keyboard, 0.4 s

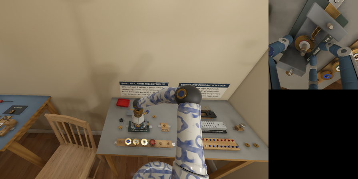R 27 765 470, 0 100 0, 8 0 -100, 53, tips 0 -58 147, 20 12 147, -19 11 147. Base. Camera 805, 0 64 77, 100 0 0

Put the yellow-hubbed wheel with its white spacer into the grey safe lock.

> r10 x2
